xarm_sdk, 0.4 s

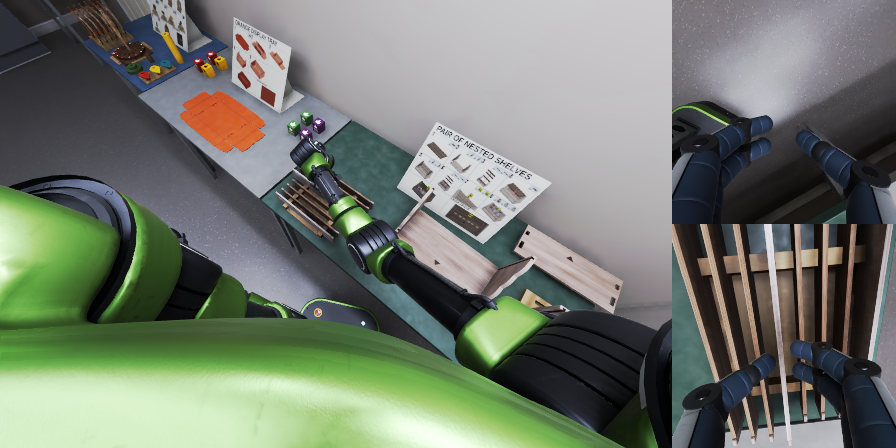R 585 173 118, -5 2 -100, -88 46 6, 14, tips 0 -16 145, 12 14 146, -12 15 146. L 200 532 162, 1 18 -98, 89 45 10, 22, tips 0 20 145, 12 -19 147, -12 -19 147. Base. Camera 93 15 861, 41 9 -91, 21 -98 0
right.set_servo_cartesian([584.7, 173.0, 118.1, 176.8, -0.4, -117.7])
right.set_gripper_position(92)
right.move_thumb(0.0, -16.1, 145.2)
right.move_index(11.5, 14.5, 146.2)
right.move_middle(-11.5, 14.7, 146.3)
left.set_servo_cartesian([200.4, 532.4, 161.5, 174.3, -9.0, 118.1])
left.set_gripper_position(147)
left.move_thumb(0.0, 19.9, 145.2)
left.move_index(11.5, -18.9, 146.5)
left.move_middle(-11.5, -19.0, 146.6)
base.move(0.0, 0.0, 0.0)

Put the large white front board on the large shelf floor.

right.set_servo_cartesian([584.7, 172.0, 111.5, 177.0, 0.3, -117.9])
right.set_gripper_position(93)
right.move_thumb(0.0, -16.4, 145.3)
right.move_index(11.5, 14.6, 146.4)
right.move_middle(-11.5, 14.5, 146.5)
left.set_servo_cartesian([200.3, 532.5, 161.5, 174.3, -9.0, 118.1])
left.set_gripper_position(148)
left.move_thumb(0.0, 19.5, 145.4)
left.move_index(11.5, -18.5, 146.4)
left.move_middle(-11.5, -18.5, 146.5)
